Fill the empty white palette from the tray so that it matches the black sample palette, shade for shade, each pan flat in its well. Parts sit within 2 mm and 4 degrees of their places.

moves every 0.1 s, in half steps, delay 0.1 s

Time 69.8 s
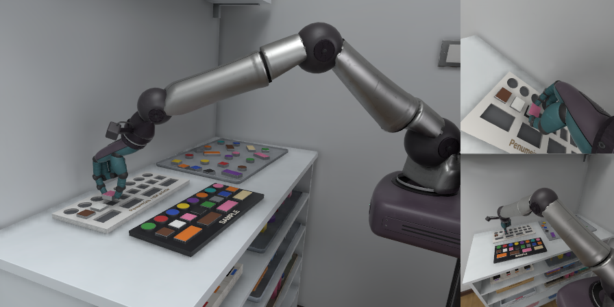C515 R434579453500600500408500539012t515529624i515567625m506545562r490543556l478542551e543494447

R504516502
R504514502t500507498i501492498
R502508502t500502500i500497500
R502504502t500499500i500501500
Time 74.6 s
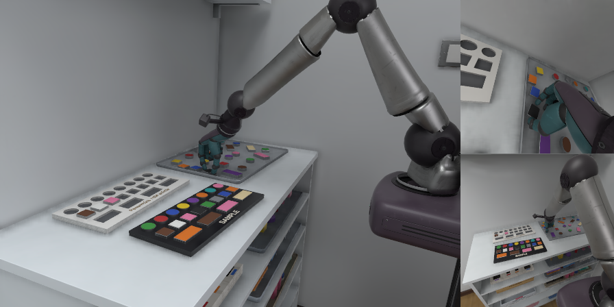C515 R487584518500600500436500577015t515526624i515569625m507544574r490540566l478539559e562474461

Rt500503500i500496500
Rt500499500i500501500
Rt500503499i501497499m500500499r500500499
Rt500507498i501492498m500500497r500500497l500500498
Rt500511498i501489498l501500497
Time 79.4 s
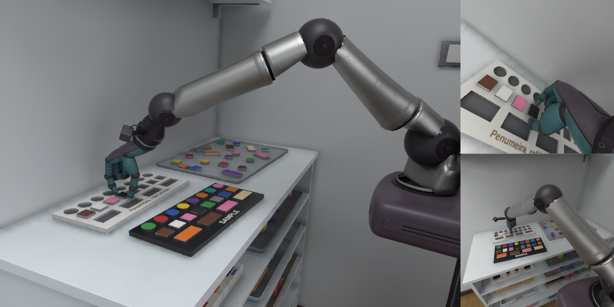C515 R438582462500600500408500540018t515523624i515570625m507544566r490542559l478541554e545492451

R518458521500506500500m500500502r500500502l500499501
R536462543500512500500m500500505r500498503l501498503
R558470571500520500500i500501500m499500506r500498503l500499504
R574476594500524500500m499500505r500498503l501499504
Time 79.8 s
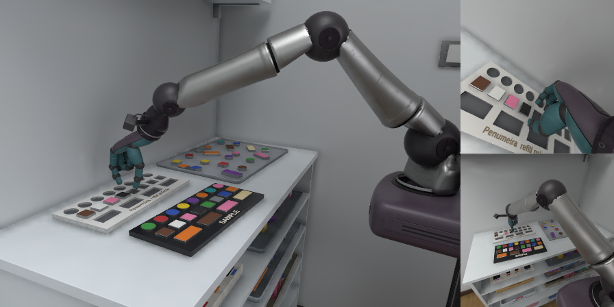C515 R442576468500600500411500545021t515522624i515572625m507544570r490540562l478539557e549487452

R585484607500528500500t500499500r500500502l500500502
R587488611500528500500m500500502r500500502l501500502e540456523
R590494613500528500500
R588496613500528500500r500500502
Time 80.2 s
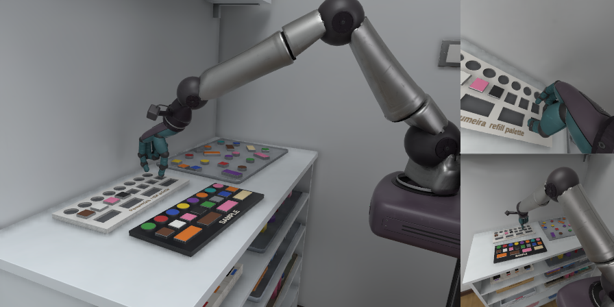C515 R456574486500600500419500559022t515521624i515573625m506543573r490539564l479539559e556478455

R590498613500528500500m500500501
R587498611500530500500r500501501
R588498613500528500500
R587498611500528500500
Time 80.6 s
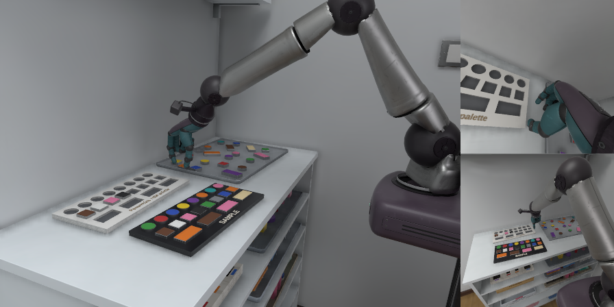C515 R471574505499600500430500572022t515521624i515573625m506543574r490540566l479539560e561474459

R590498613500528498500
R589498611500528498500
R588498613500528500500
R587500611500528500500
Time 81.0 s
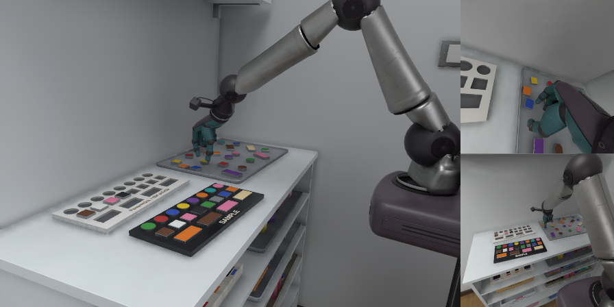C515 R486574524500600500443500582022t515521624i515573625m506543574r490540566l479539560e565471463

R587498611500528500500
R587498611500528500500
R588498613502528500500
R588500613502528500500
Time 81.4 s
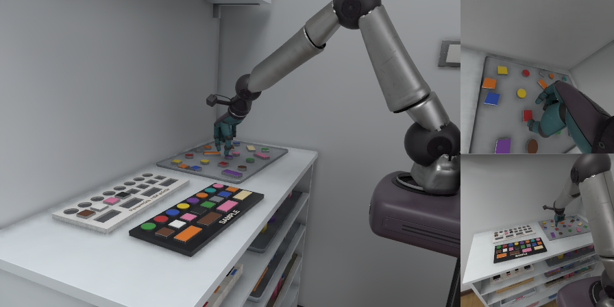C515 R500574543500600500457500590022t515521624i515573625m506543574r490540566l479539560e567471470

R589500611500530500500
R589498611500530500500
R589498611500528500500
R587498611500528500500
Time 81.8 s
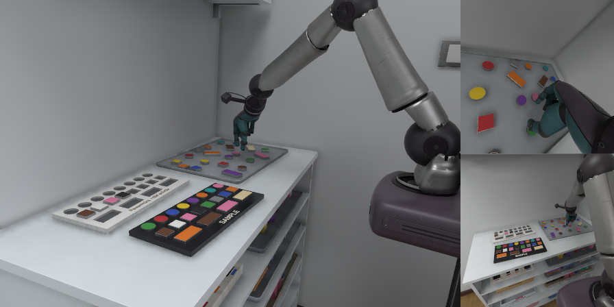C515 R515574562500600500473500596022t515521624i515573625m506543574r490540566l479539560e568472477

R587504611500528500500
R585510609500528500500
R581518602502528500500e499528562
R572526590502528500500e493532557
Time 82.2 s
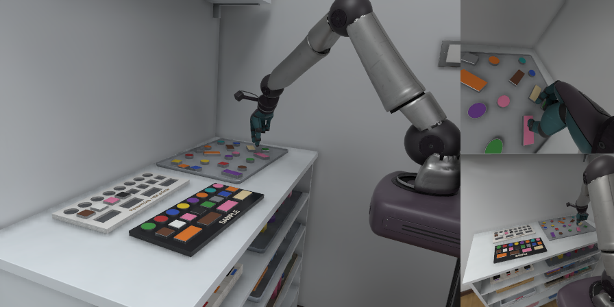C515 R529575580500600500489500599022t515521624i515573625m506543574r490540566l479539560e569475487

R556528570502524500500
R540524549500518500500
R522514526
hold
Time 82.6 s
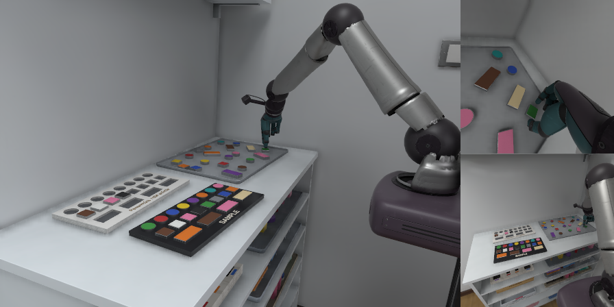C515 R537580590500600500501500600022t515521624i515573625m506543574r490540566l479539560e568479494

hold
R502498500
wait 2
R500510500
R500518498500502500500
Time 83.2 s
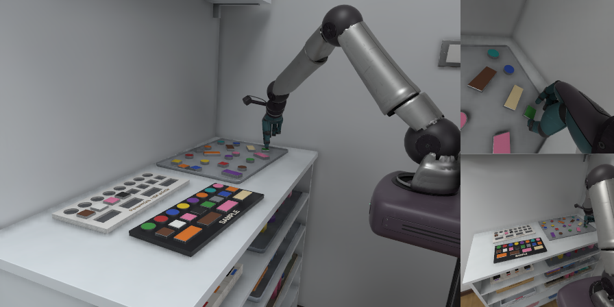C515 R537580591500600500501500600022t515521624i515573625m506543574r490540566l479539560e568480494

R500524498
R500520498t500504500i500496500
R502514498
Rt500504500
